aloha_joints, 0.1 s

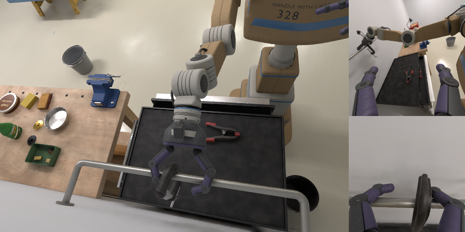R joints 87 1 15 37 3 -49 73, 782 -337 576, 96 0 -27, 0 -100 0, 49, tips 0 -33 131, 0 32 130. L joints 131 50 -93 145 -21 -6 -160, 276 6 553, 26 -92 -29, -92 -15 -36, 126, tips 0 75 146, 0 -74 147. Torso joints 649. Camera 806 -251 1029, -39 -25 -89, -17 97 -20
[2.285, 0.877, -1.628, 2.522, -0.371, -0.096, -2.786, 1.00, 0.000, 0.075, 0.146, 0.000, -0.074, 0.147, 1.519, 0.021, 0.255, 0.643, 0.056, -0.856, 1.279, 0.39, 0.000, -0.033, 0.131, 0.000, 0.032, 0.130, 0.649]

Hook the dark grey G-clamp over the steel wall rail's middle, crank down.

[2.288, 0.878, -1.627, 2.525, -0.372, -0.098, -2.783, 1.00, 0.000, 0.075, 0.146, 0.000, -0.074, 0.147, 1.469, 0.014, 0.262, 0.794, 0.052, -0.956, 1.267, 0.42, 0.000, -0.034, 0.130, 0.000, 0.035, 0.131, 0.649]
